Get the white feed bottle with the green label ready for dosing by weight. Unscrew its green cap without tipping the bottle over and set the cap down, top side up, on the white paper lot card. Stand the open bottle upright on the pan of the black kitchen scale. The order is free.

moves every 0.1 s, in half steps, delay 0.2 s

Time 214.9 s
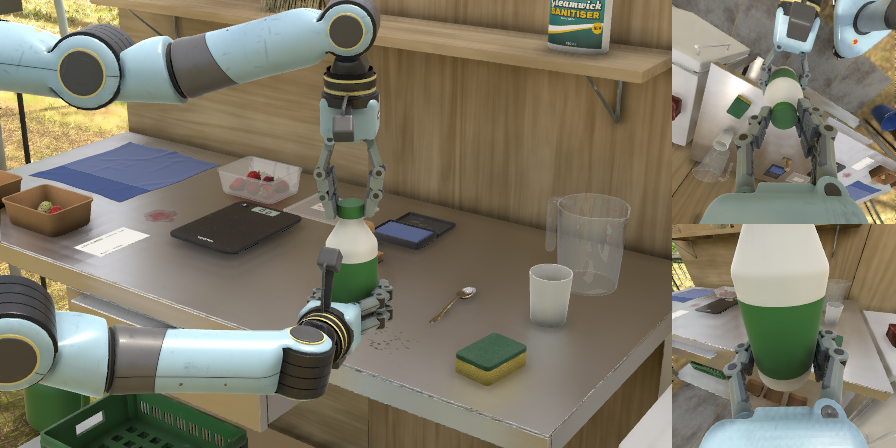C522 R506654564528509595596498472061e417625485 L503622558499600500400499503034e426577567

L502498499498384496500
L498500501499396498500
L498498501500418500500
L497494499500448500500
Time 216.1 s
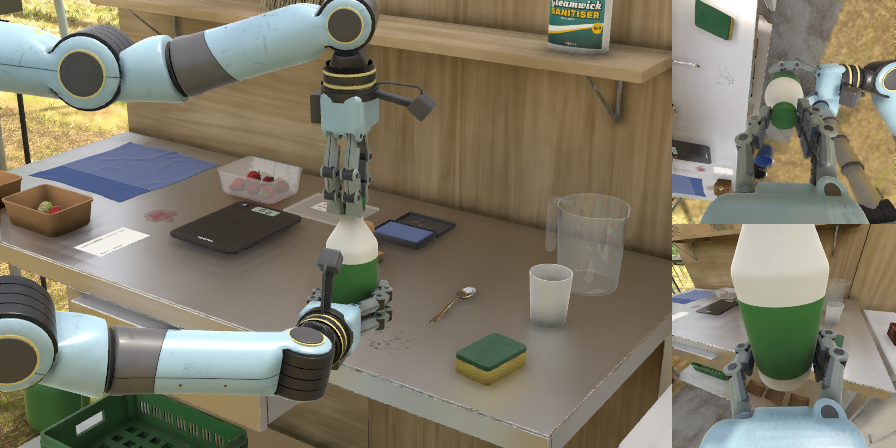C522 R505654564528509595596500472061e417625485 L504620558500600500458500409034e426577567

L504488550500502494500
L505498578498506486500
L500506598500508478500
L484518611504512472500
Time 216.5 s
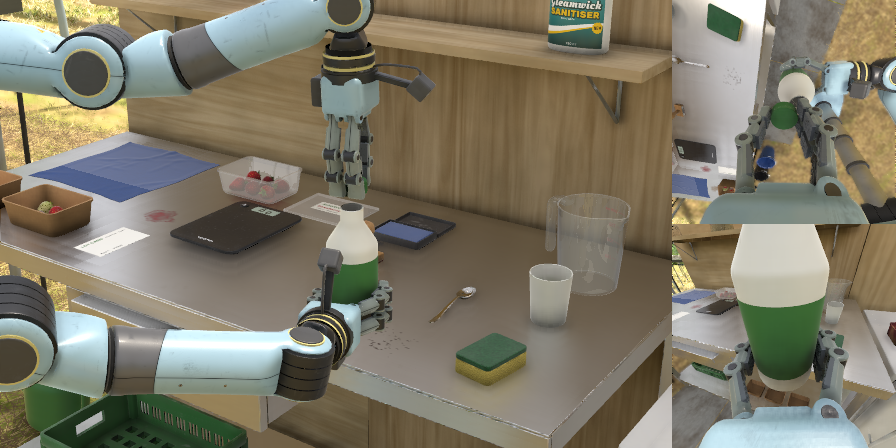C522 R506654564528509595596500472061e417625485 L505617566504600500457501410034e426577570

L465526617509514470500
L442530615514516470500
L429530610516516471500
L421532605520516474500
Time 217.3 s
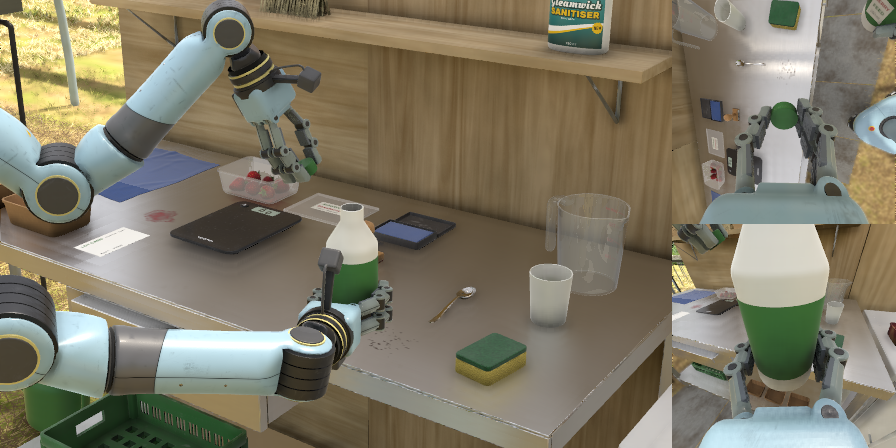C522 R506654564528509596596500472061e417625485 L485627611544589510445535424034e403624595

L409532597529512492500
L409532599529510497500
L411532598529510501500
L413534597527510508500
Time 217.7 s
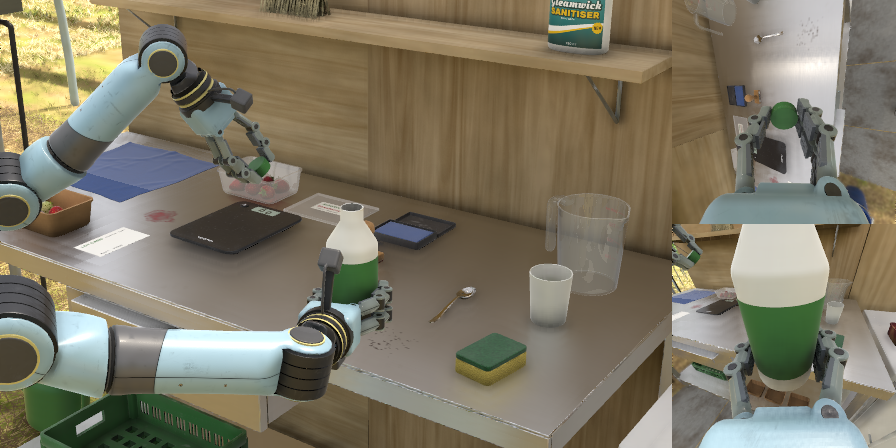C522 R505654564528509596596500472061e417625485 L467634633553582523443554438034e377635616

L413534597523510514500
L415534597519510520500
L415536597515510526500
L416538598511510532500
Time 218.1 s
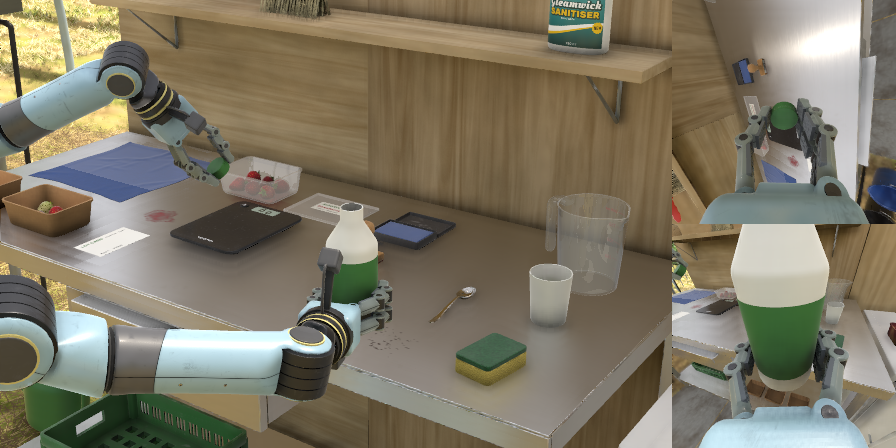C522 R505654564528509596596500472061e417625485 L449641654550579534435561454034e349625642

L417538598507510536500
L417536596501510539500
L415536597496510541500
L412538596489510541500
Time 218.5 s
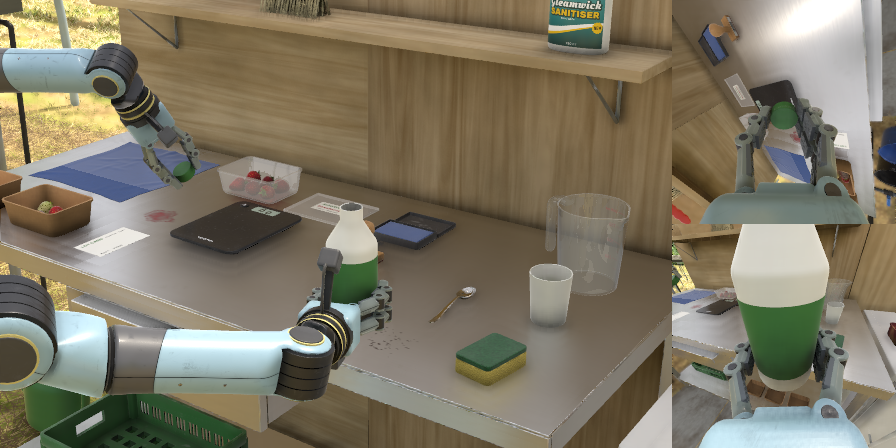C522 R505654564528509595596500472061e417625485 L432649675534587537420547464034e334598659

L411540594483510537500
L410542590479514533500
L411546587477516527500
L411556583477516518500
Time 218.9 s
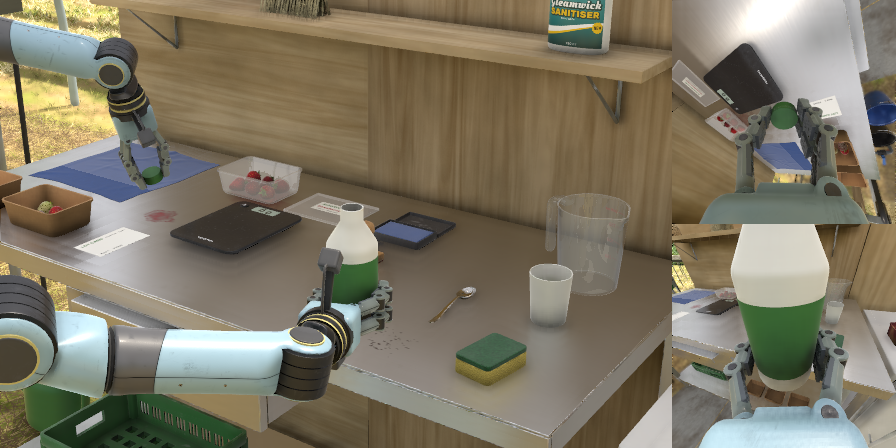C522 R506654564528509595596500472061e417625485 L414658696511596527407520468034e333581664

L415566577479516511500
L425574564482514508500
L440582547484512504500
L463588526489508505500
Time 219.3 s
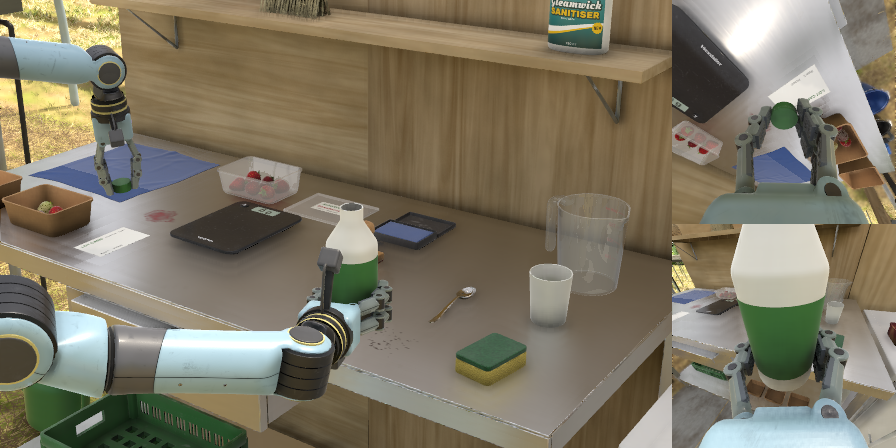C522 R505654564528509595596500472061e417625485 L396670714502600509403504478034e333591662

L482586510493506503500
L497574497497504503500
L500558496
L503542497
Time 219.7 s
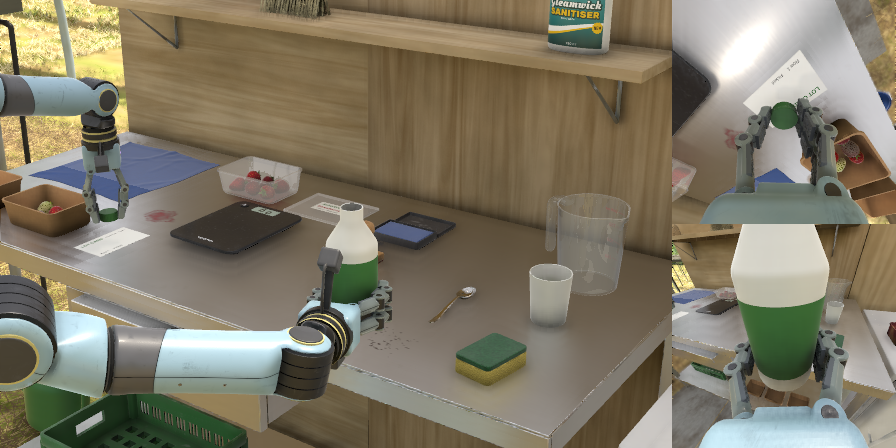C522 R506654564529509595596500471061e417625485 L388687719500600499402500483034e345605656

L506530498500500500500
L506520498
L505514496
L501508497
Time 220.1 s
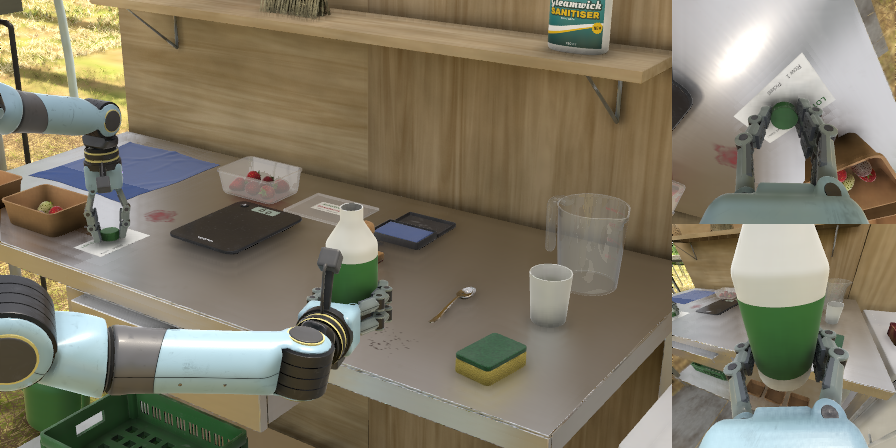C522 R505654564528509595596500471061e417625485 L388696719500600499401500483034e355609653

L501504497
hold
hold
L501504497499500498516
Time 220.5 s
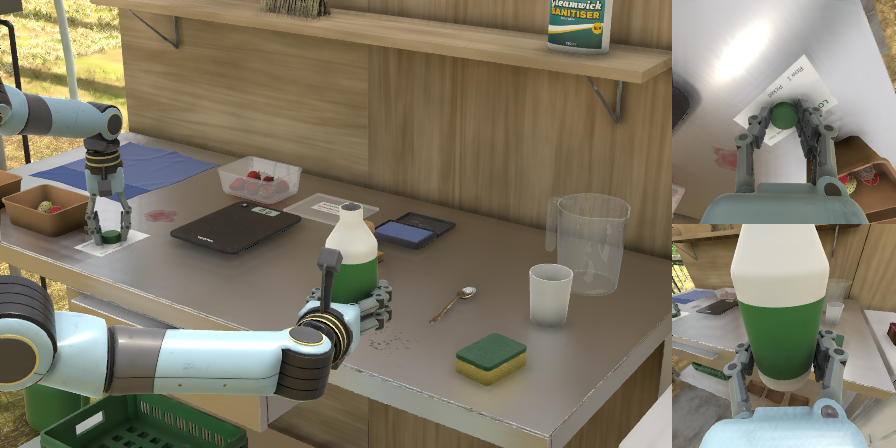C522 R505654564528509595596500472061e417625485 L388697719499600500401499483034e358609652

hold
hold
hold
L497492499
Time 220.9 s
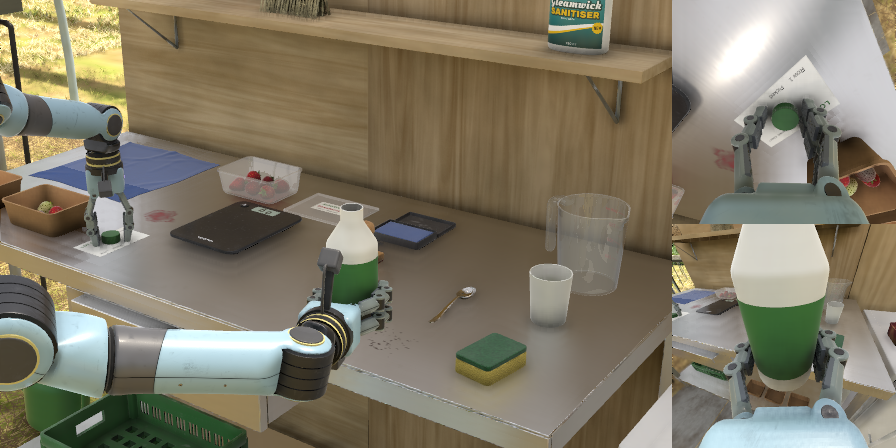C522 R505654564528509595596500472061e417625485 L389697719500600500401500483050e358609652

L497476499502500499500
L498454501501500497506
L497436499
L505418491500506500522
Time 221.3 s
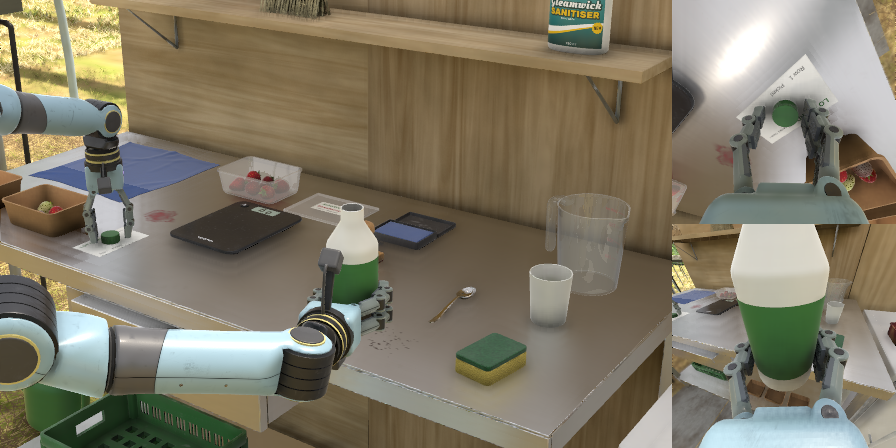C522 R506654564528509596596500472061e417625485 L389694719500600500401500483050e354609653

L517404480500512500500
L533404460502522499534
L551412435506534500500
L566430414511546500500
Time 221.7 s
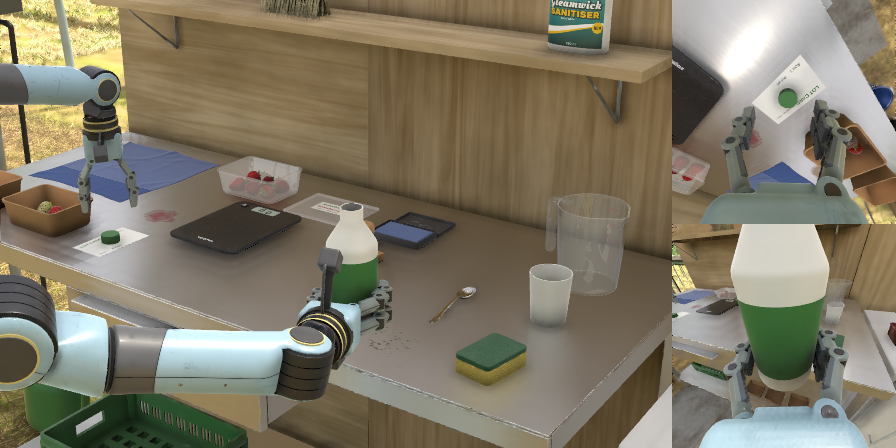C522 R505654564528509596596500472061e417625485 L391677716500600501401500489074e340602658

L575446399513554499500
L575460390514558498500
L576468388516560496500
L576472386516562491500
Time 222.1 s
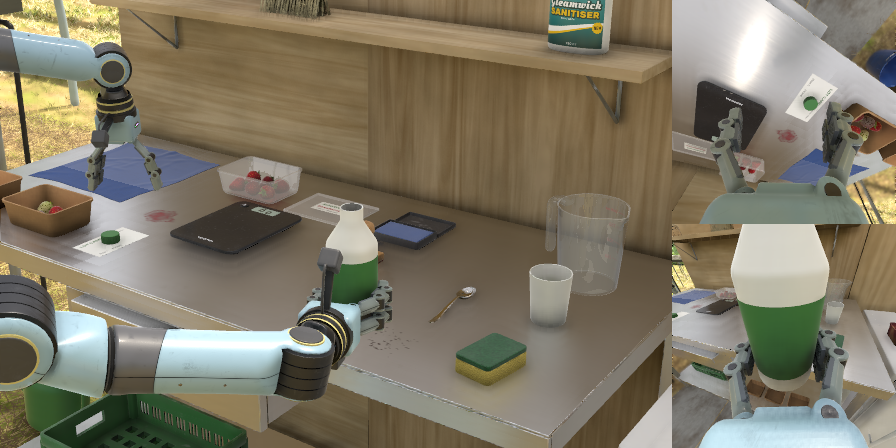C522 R505654564528509595596500472061e417625485 L405664698502599510403500523097e333586663

L576472386514562487500
L576474386513560486500
L576474386513560486500
L577474385513558484500
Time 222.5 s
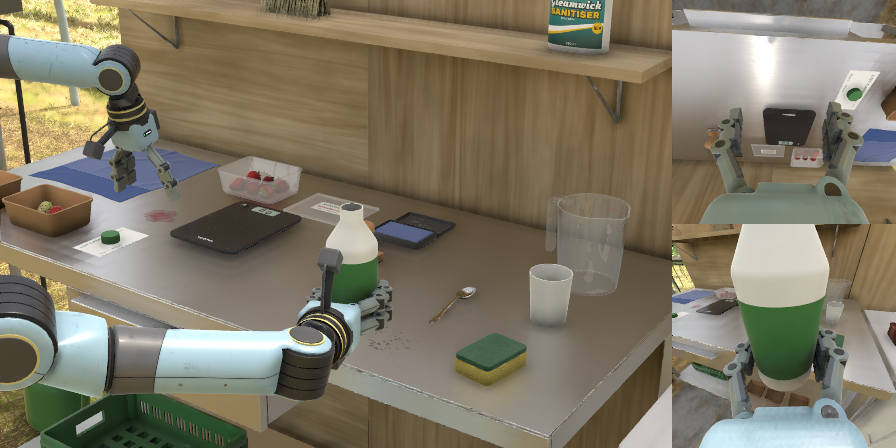C522 R505654564528509595596500472061e417625485 L420658674514597518422500563097e332590662

L577472383512558482500
L577474383510558483500
L577474383507558482500
L578474382505558481500
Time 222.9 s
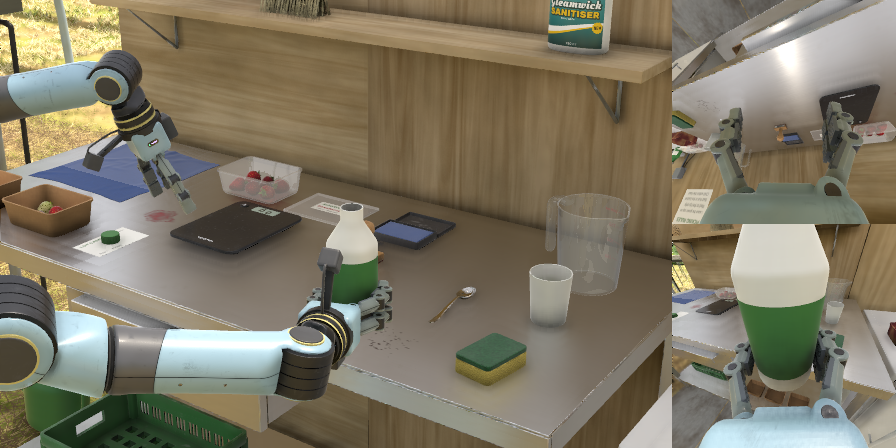C522 R505654564528509595596500471061e417625485 L435653649533593516455500590097e338612652

L578474382505558481500
L578474380503558481500
L578474380500560480500
L578476382498560479500
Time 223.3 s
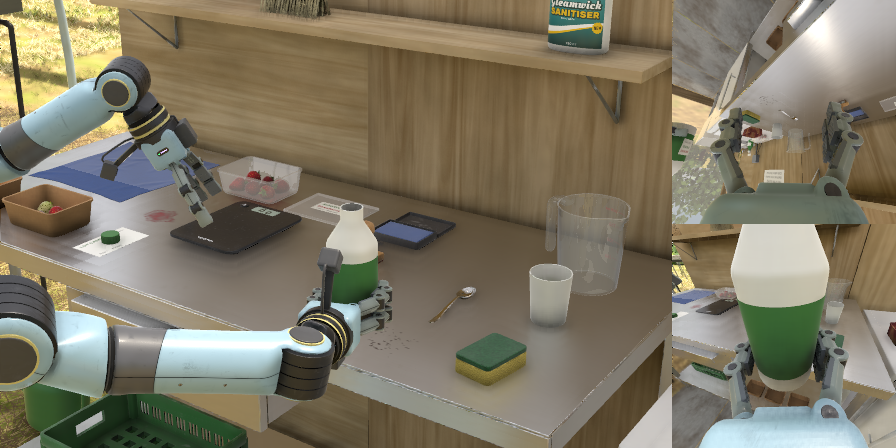C522 R505654564528509595596500471061e417625485 L451648624549587501497500600097e351633633

L578476382496558480500
L579478384493554483500
L580480386491550484500
L583482389492542486500
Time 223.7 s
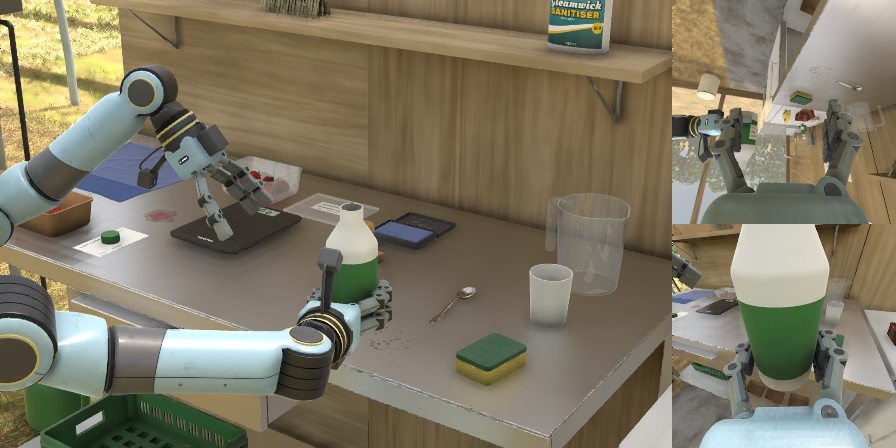C522 R505654564528509595596500471061e417625485 L468643599556579476539500592097e368641611

L586484394493532490500
L589488402497522493500
L588494415498512496500
L579498430
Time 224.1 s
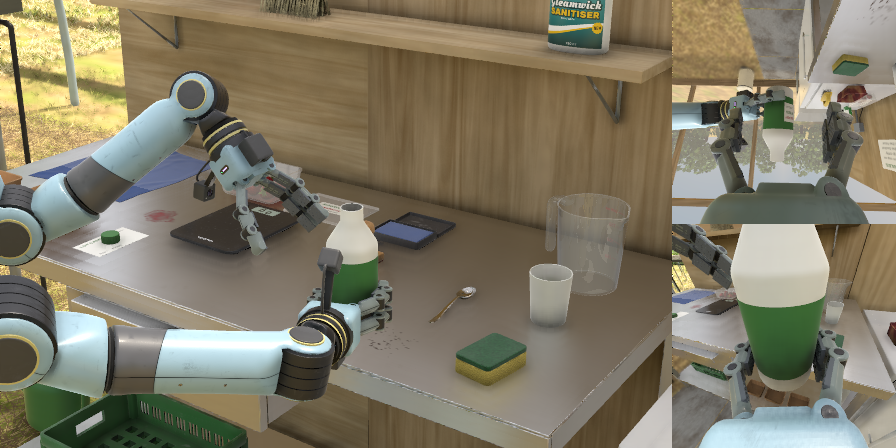C522 R505654564528509595596500471061e417625485 L486640575553573456564500577097e386639592

L564500447500500500500
L549502462500498500490
L533502475
L522502484
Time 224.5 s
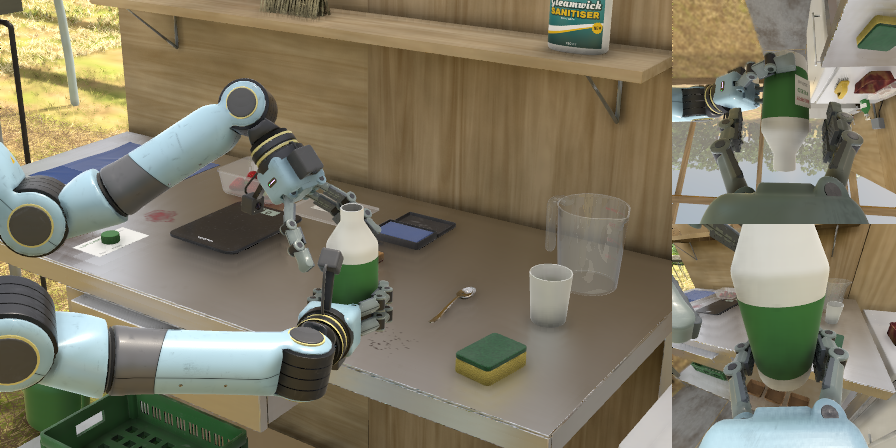C522 R506654564528509595596500471061e417625485 L501639560551573454567500574097e399630579

L514502492
L508500494
hold
hold
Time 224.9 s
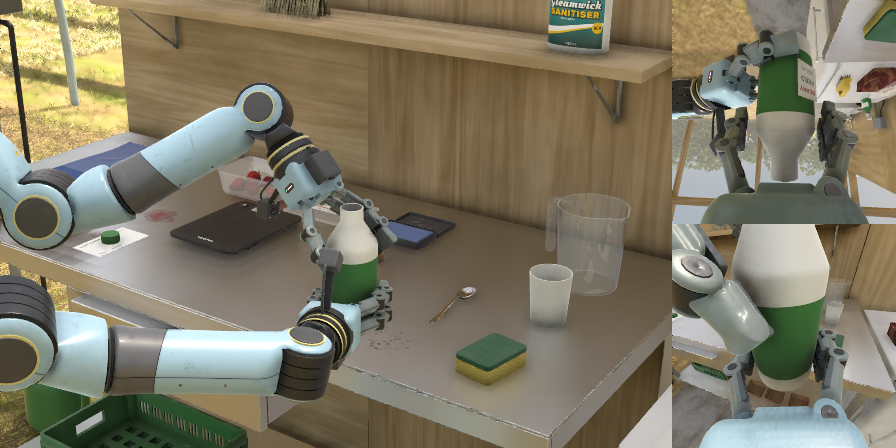C522 R505654564528509595596500472061e417625485 L506639556551572454567500575087e403626575

hold
hold
hold
L498500501
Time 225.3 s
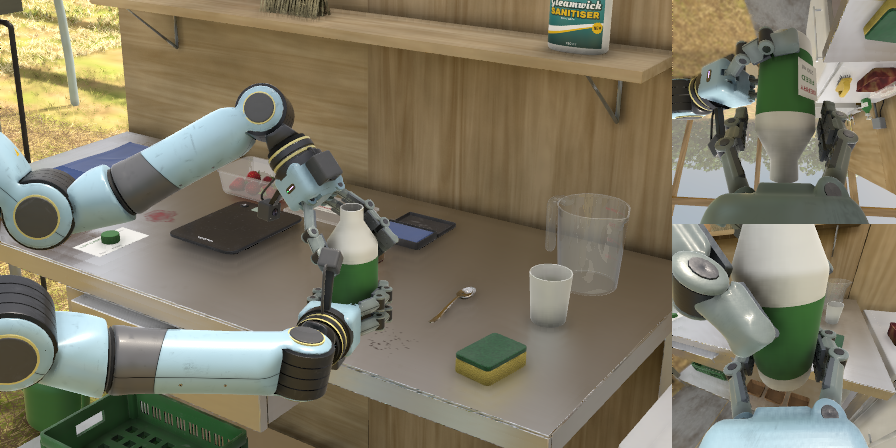C522 R505654564528509595596500472061e417625485 L506640556552572454566500575087e403626575

hold
hold
hold
L498498501500500500472
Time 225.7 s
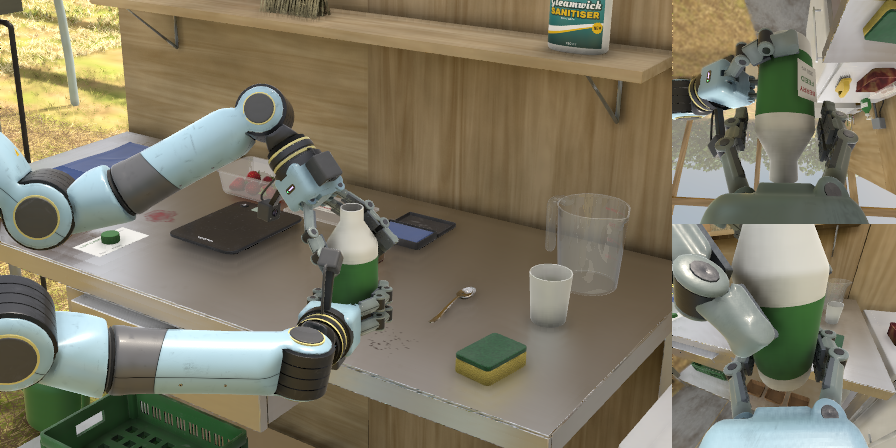C522 R506654564528509595596500472061e417625485 L506640556552572454566500575087e403626575

hold
hold
hold
hold
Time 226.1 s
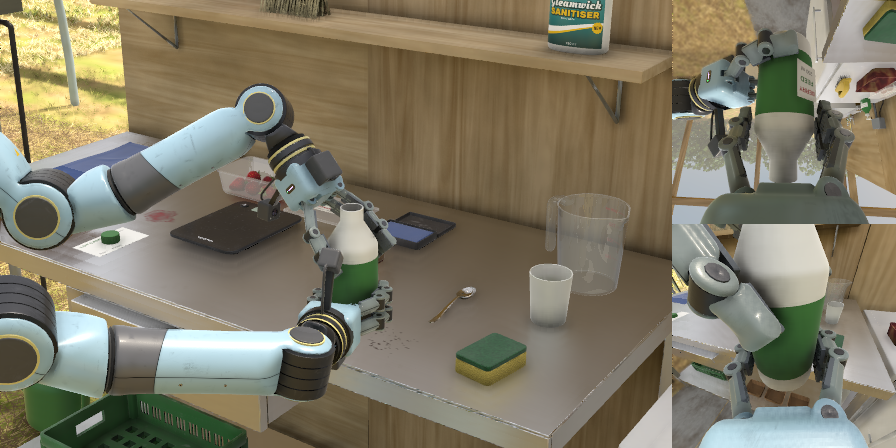C522 R505654564528509595596500472061e417625485 L506640556552572454566500575073e403626575

hold
L500500500500500500492
hold
R500498500500500500515
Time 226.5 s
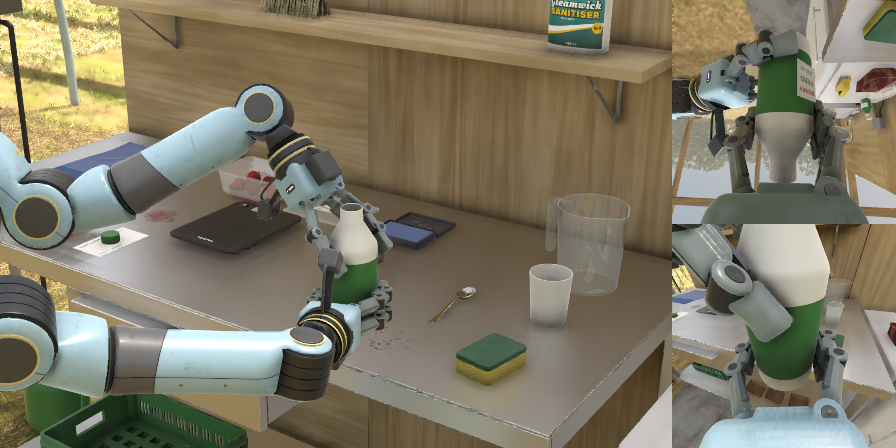C522 R505654564528509596596500472061e417625485 L506640556551573454566500575064e403626575

hold
L497498499499500498504
R497500499
R497500499500500500522 L500496506
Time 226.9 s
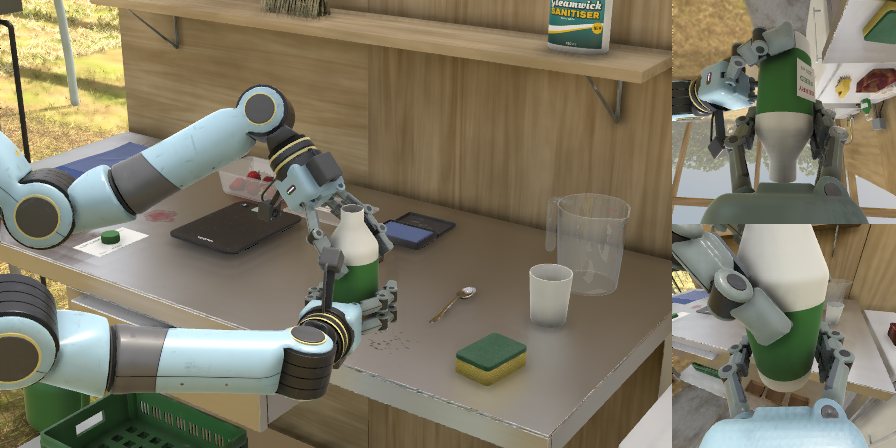C522 R506654564528509596596500472080e417625485 L506640556551573454566500575064e403626575

L505496517
L509496537
L514498559
L517496582502498499500
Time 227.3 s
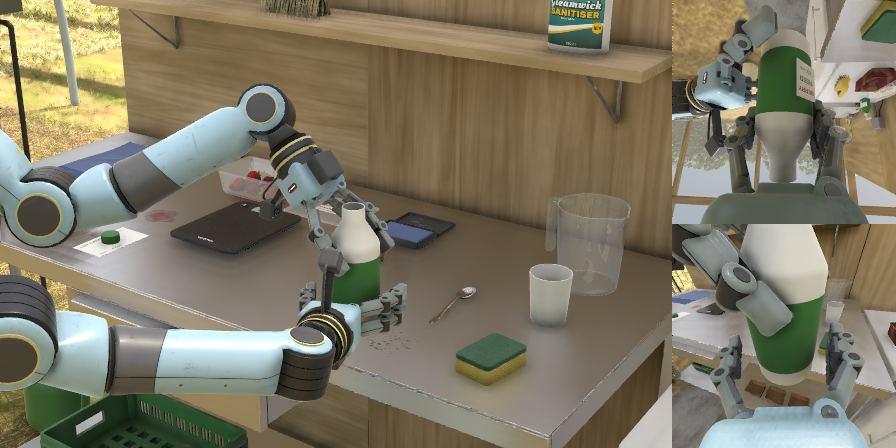C522 R506654564528509596596500472104e417625485 L507640559552572454566500575064e403626577

R498498501 L516498604502492499500
L507500619500484500500
L490504626500474500500
L473506626500466500500
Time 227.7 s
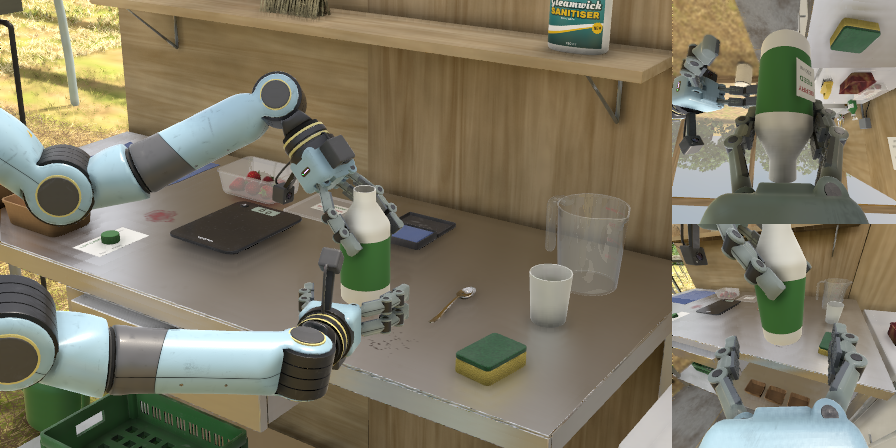C522 R506654564528509596596500472104e417625485 L511640577553572456564500577064e406623589

L462508622499460498500
L455508621499458498500
L450510619500458500500
L446512618500458500500
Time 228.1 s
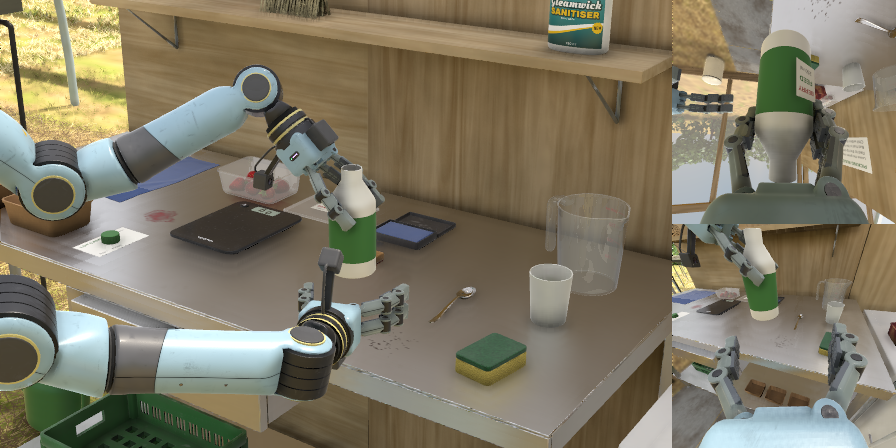C522 R505654564528509596596500472104e417625485 L506642604563572471542500591064e399626603

L442512615500458500500
L440512616500458500500
L440512616500458500500
L440512616500458500500
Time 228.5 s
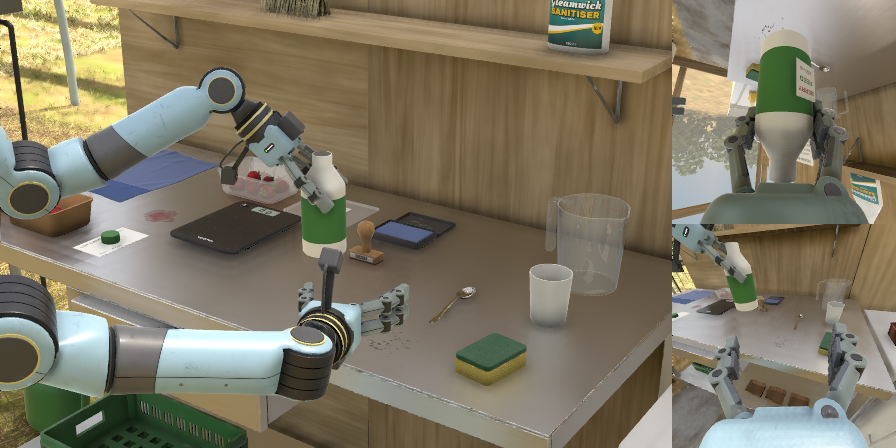C522 R506654564528509596596500472104e417625485 L495645629569572491512501599064e385631616

L440512614502458499500
L440510614500456500500
L440510614500456500500
L438512615501458502500
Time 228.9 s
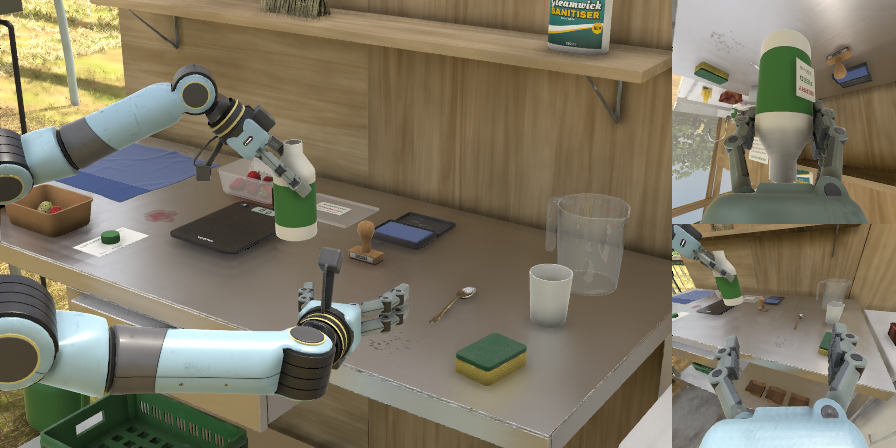C522 R505654564528509596596500472104e417625485 L483648654569572513481500598064e371630629

L438514615501458502500
L438512615500458500500
L438512615500456500500
L438512615500458500500
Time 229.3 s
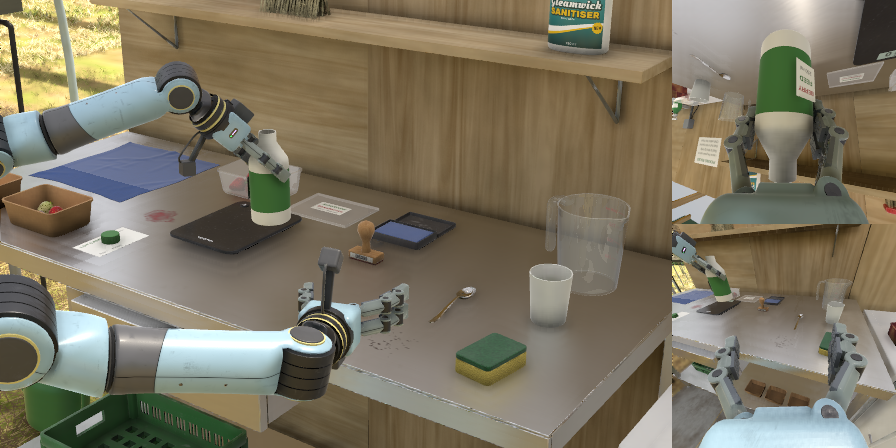C522 R505654564528509596596500472104e417625485 L471650679561572533452500588064e362625639

L437514613501458502500
L438518611501462502500
L440524610502470499500
L444536599502478499500
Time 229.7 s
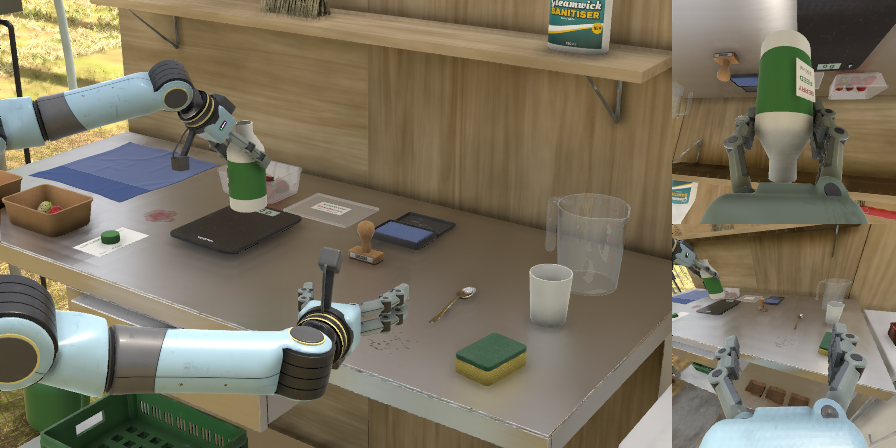C522 R505654564528509596596500472104e417625485 L458653704548572550428500569064e357619645

L452548583501488502500
L468554557501494502500
L484554529
L494548507
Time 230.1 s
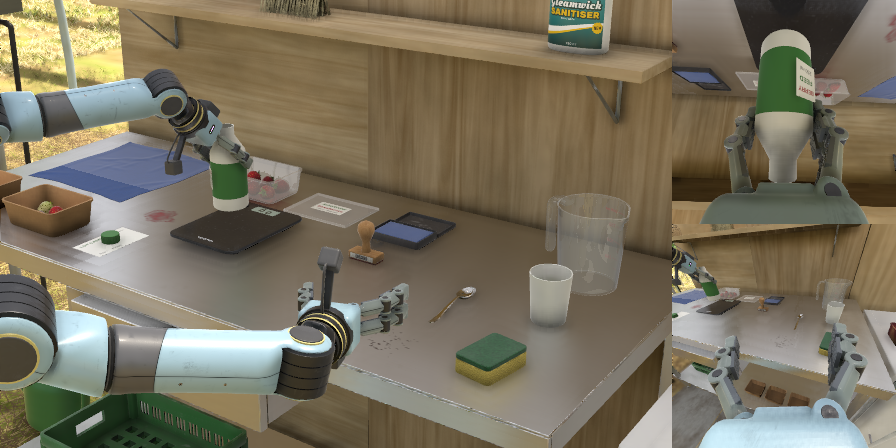C522 R505654564528509596596500472104e417625485 L448662725541572556419500559064e358616648

L499538498
L500526496
L500516496
L501508497
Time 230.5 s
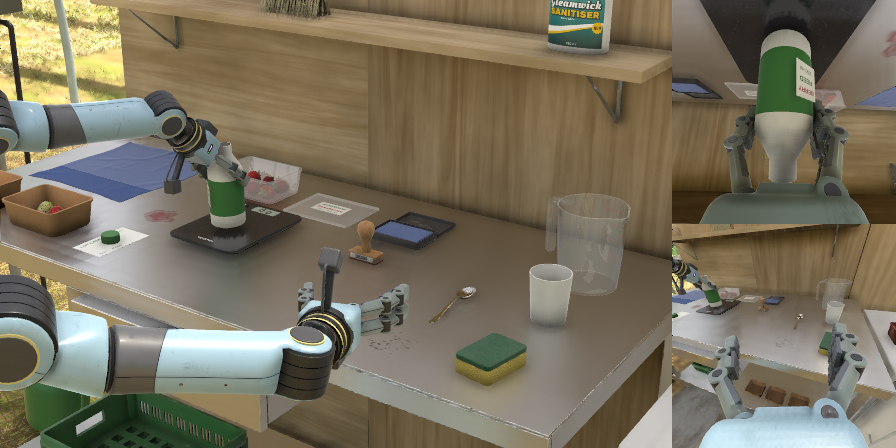C522 R505654564528509596596500472104e417625485 L446672727541572557419500558064e362617646

hold
L499500498
hold
hold
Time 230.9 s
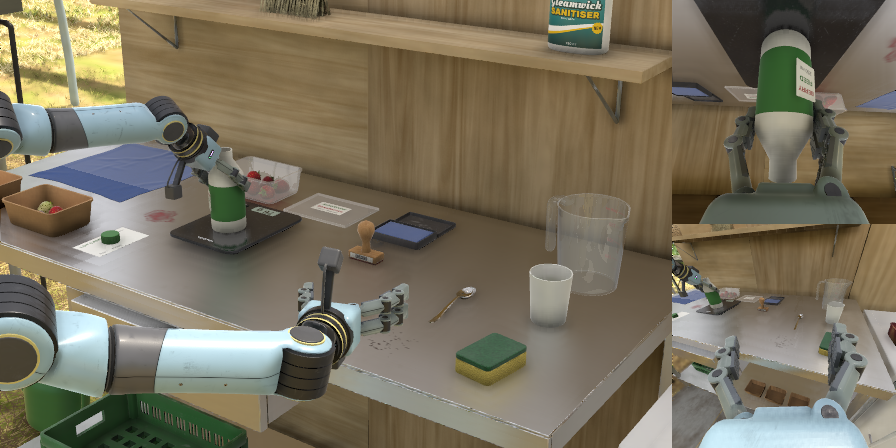C522 R505654564528509596596500472104e417625485 L447673727540572557419500558064e363618645

hold
hold
L498500496
hold
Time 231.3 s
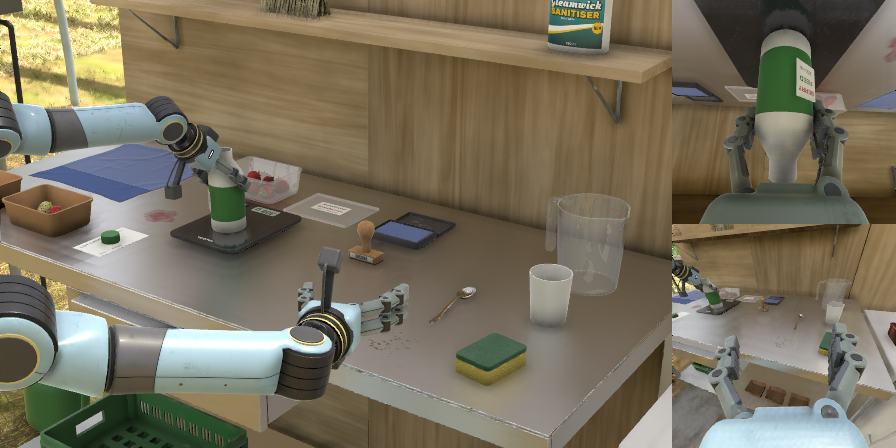C522 R505654564528509596596500472104e417625485 L446673727540572557419500558064e363618645

hold
hold
L500500500500500500519
hold
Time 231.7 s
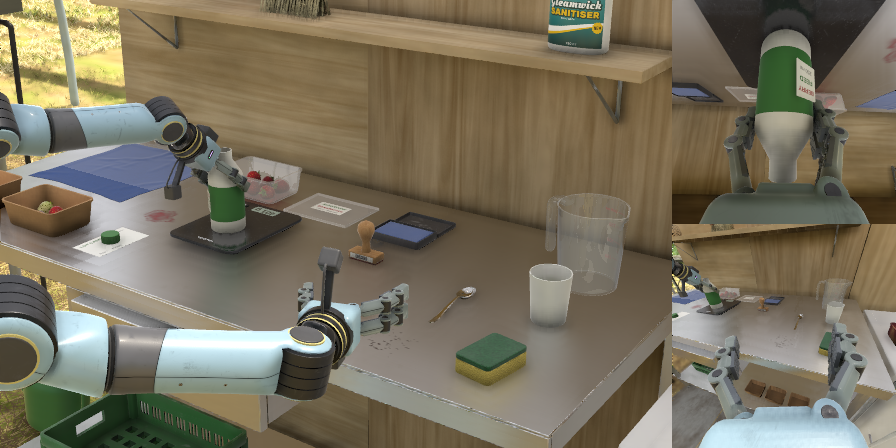C522 R505654564528509596596500472104e417625485 L446673726540572557419499558064e363618645

hold
hold
hold
hold
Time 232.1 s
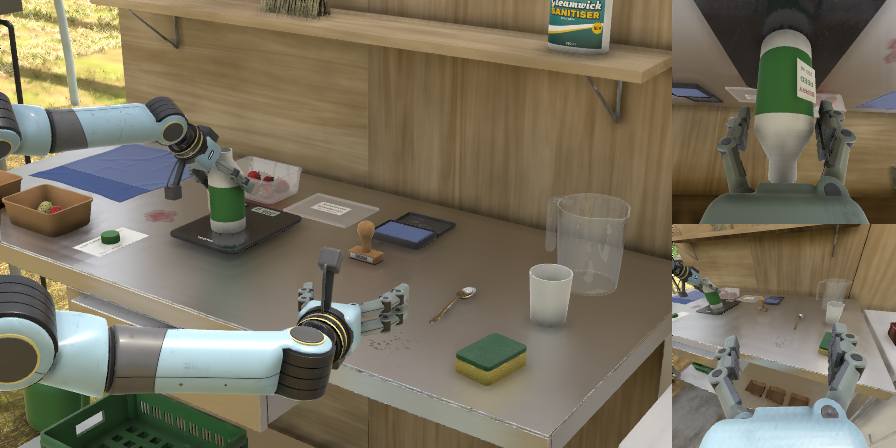C522 R505654564528509596596500472104e417625485 L446674727540572557419499558084e363618645

L499498498500500500520
L498496494499500498500
L494492492
L487480484
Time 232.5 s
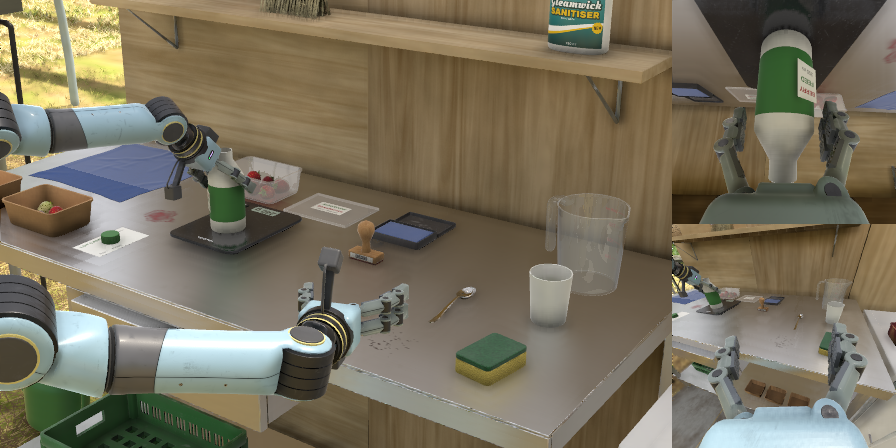C522 R505654564528509596596500472104e417625485 L446674726540572557419500558095e363618645

L478468474
L470454460
L465446452
L463440448498500501500
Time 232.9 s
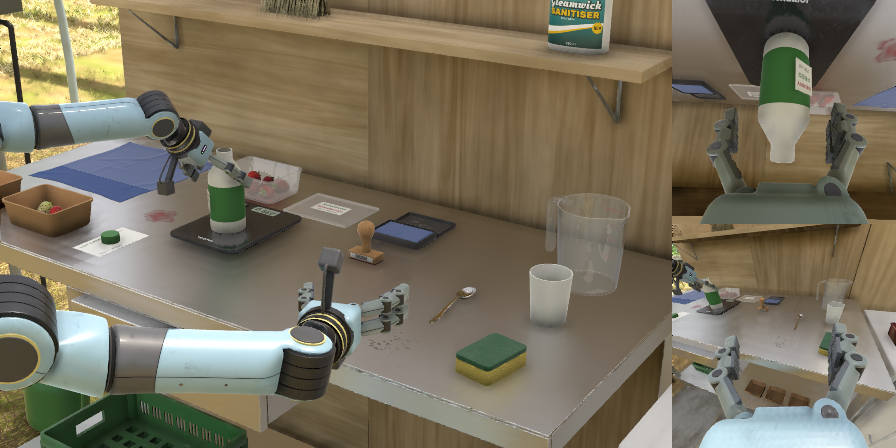C522 R505654564528509596596500472104e417625485 L443669722541572557419500558104e355618647

L465442448
L470452454
L476464464
L486476478
